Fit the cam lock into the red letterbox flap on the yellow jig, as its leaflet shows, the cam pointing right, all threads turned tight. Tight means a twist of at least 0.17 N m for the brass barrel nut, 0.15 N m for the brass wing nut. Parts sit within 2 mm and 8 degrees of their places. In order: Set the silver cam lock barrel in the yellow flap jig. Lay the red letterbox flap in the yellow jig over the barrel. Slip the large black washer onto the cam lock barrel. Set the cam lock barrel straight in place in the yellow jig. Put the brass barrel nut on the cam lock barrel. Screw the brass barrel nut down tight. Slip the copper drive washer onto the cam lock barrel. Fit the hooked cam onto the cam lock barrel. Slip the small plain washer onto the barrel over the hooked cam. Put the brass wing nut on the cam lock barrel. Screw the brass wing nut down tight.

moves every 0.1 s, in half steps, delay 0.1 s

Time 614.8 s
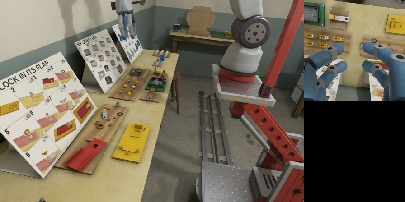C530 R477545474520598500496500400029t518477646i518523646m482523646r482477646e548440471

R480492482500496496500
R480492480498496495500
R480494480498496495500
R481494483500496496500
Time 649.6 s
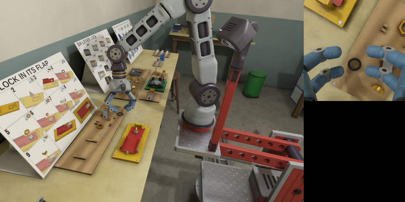C530 R475623441510596474407500464035t518474631i518526631m482526631r482475631e542505469

hold
hold
R500502500
R500506500
R500510500
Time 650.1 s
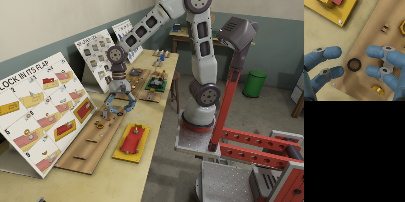C530 R474625441510596474407500464035t518474631i518526631m482526631r482475631e542506469

R502512501
R502512501500498500500
R500512500
R500512500
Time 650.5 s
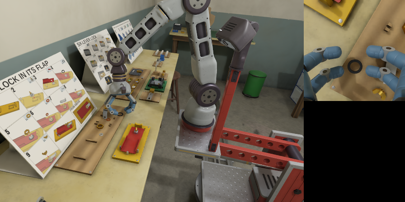C530 R475627441510596474407500463035t518474631i518526631m482526631r482475631e540506469

R500512500
R500512500
R500512500
R500512500
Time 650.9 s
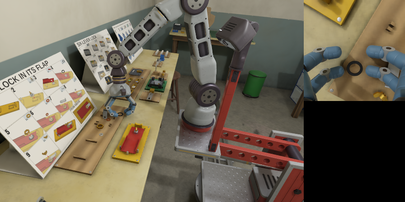C530 R475629441510596474407500463035t518474631i518526631m482526631r482475631e538507469

R500510500
hold
R500500500
hold
Rr500499501
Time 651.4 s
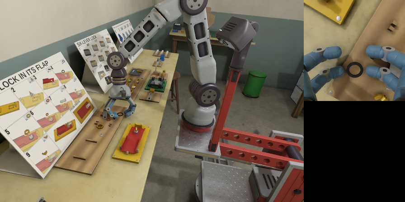C530 R475630441510596474407500463035t518474630i518526631m482526630r482474630e538507468

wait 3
Rt500503500i500497500m500498500r500502500
R500500500498500499500t500505500i500495500m500495500r500505500
Ri500495500
Rt500503500i500495500m500495500r500505500
Rt500502500i500495500m500495500r500505500
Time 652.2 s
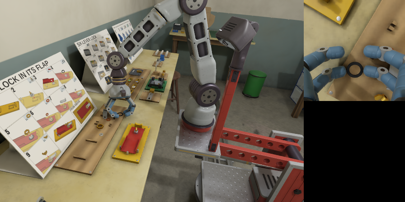C530 R475630441510596473407500463024t518479631i518520631m482521630r482480630e538507469

Rt500502500m500495500
Rt500503500m500499500r500500501
Rt500503500m500500499r500500499
R500502500t500500499i500497498m500496498r500504498
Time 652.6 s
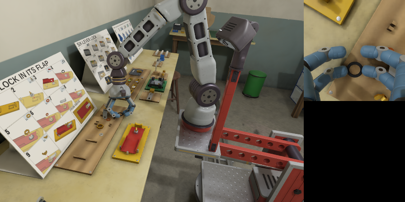C530 R475630441510596473407500463018t518482631i518517631m482520631r482480631e538507469

Rt500500498i500495497m500494497r500506497
Rt500501499i500494498m500493498r500507498
R500498500i500496499
R504488491500504500500
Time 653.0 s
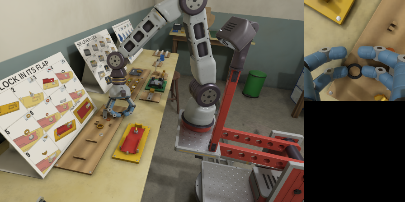C530 R475630441510596473407500463012t518483629i518511628m482519631r482481631e538507469

R511476481500510500500
R523472460500520500500
R534476441500528500500t500500502i500506503m500497500r500503500
R541476424500534500500t500500501i500506502
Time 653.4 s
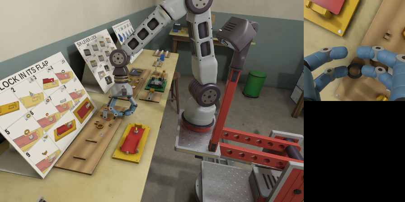C530 R480625432506596473403500478014t518483630i518513630m482519631r482481631e545505467

R544476419500538500500i500505502m500496499r500503499
R544476417500538500500r500504499
R544478417500538500500m500495498r500504498
R541482424498536499500
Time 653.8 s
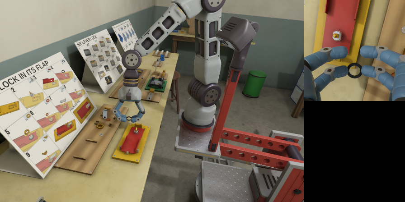C530 R488620415498596473400499504017t518483630i518516631m482519632r482481632e555502466

R534486434498530499500r500505498
R525498454498522499500m500494497r500505497
R514508474500512500500r500506497
R507510490m500493497
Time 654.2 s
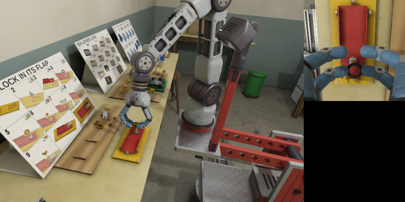C530 R493620407495596473402499517017t518483630i518516631m482519632r482481632e559502465

hold
Rr500507496
Rm500492496
Rr500508496
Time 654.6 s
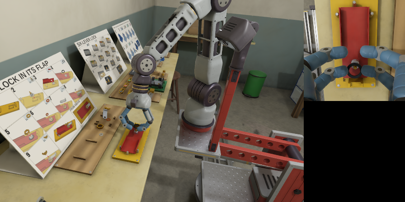C530 R493620407495596473402500517017t518483630i518516631m482519632r482481631e558502464

R499500497m500491496r500508496
R498504495
R498506495m500491495r500509495
R499510497m500490495
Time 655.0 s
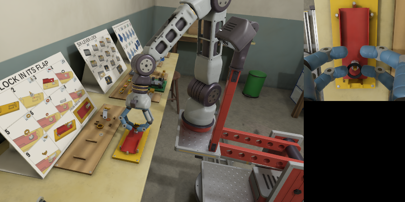C530 R493621406495596473402500517017t518483630i518516631m482519632r482481631e558502464

R500512500
R500514500r500510495
R500512500m500489494
R500510500
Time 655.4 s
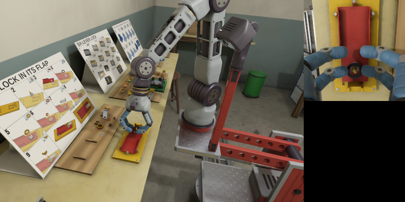C530 R493624406495596473402500517017t518483630i518516631m482519632r482481631e556503463

R500512500m500488494r500511494
R499512502
R499512502m500488493r500512494
R500512500m500487493
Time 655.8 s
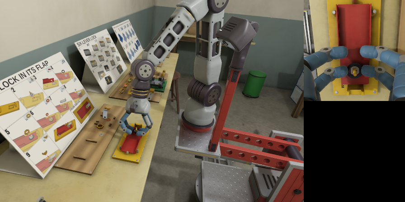C530 R493626406495596473402500517017t518483630i518516631m482519631r482481631e555503462

R500514500r500513494
R500512500r500513493
R500508500
R500506500m500486492r500514493
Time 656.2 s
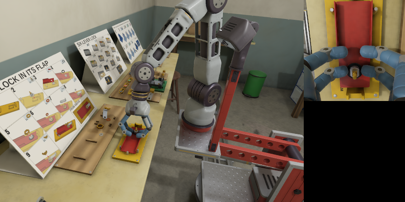C530 R492628406495596473402500517017t518483630i518516631m482519631r482481631e553503461

R500500500
Rm500485492
Rr500515492
hold
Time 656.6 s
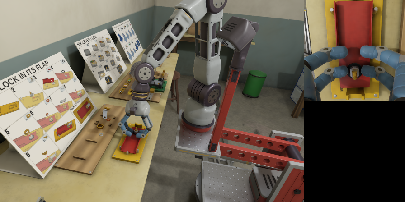C530 R492628406495596473402500517017t518483630i518516631m482519631r482481631e553503461

Rm500484492r500516492
hold
Rt500497500i500503500m500487492r500513492
Rt500493500i500507500m500491492r500509492
Rt500492500i500508500m500494493r500506493
Rm500495493r500505493
Rm500496495r500504495
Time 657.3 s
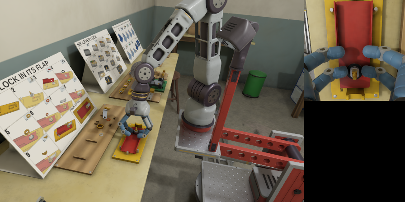C530 R492628406495596473402500517031t518476630i518523631m482519629r482481629e553503461

Rm500497497r500504497
Rm500498499r500503499
Rm500499500r500502500
Rr500500501
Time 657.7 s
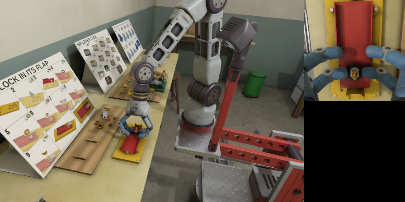C530 R492628406495596473402500517034t518475630i518525631m482520627r482481627e553503461

Rm500501501r500499501
R500496500m500502502r500498502
R500482500m500504503r500496502
R496466500m500504503r500495502
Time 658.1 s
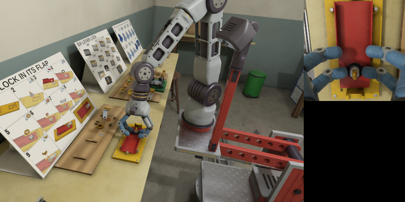C530 R493627406495596473402500517034t518475630i518525631m482521628r482480629e554503462

R482454505m500504502
R464456512
R450476519
R444500521
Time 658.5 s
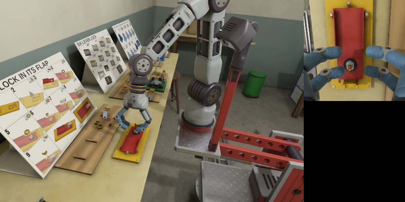C530 R488619407495596473402499517034t518475630i518525631m482525631r482475630e555503464

R453510516
R469508510
R487504505499500502500
hold
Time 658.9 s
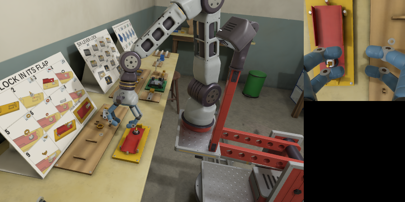C530 R479620410495596473402500517034t518475630i518525631m482525631r482475630e550504462

hold
hold
Rt500500501i500501501m500501501r500499501
Rt500493508i500508507m500508507r500492508
Rt500481514i500525515m500524515r500475516
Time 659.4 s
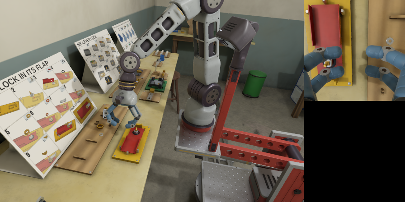C530 R480620411494596473402499517043t518471635i518529635m482529635r482470635e550504462

Rt500466515i500537515m500537515r500463515
Rt500460508i500539508m500539508r500461508
hold
Rt500485499i500513499m500513499r500475498
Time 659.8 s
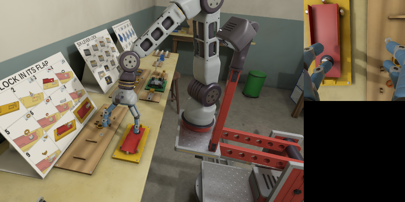C530 R479619411495596473401499517126t518429647i518572647m482572647r482447651e550504463

Rr500472494
Ri500501500r500469492
Rr500469489
hold
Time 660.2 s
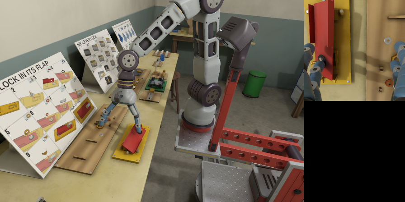C530 R479619411496596473401501517126t518426647i518574647m482574647r482425648e550504462

Rr500487492
Rr500501499
Rt500501500m500499500r500507502
R500494500t500504500i500496500m500496500r500511502
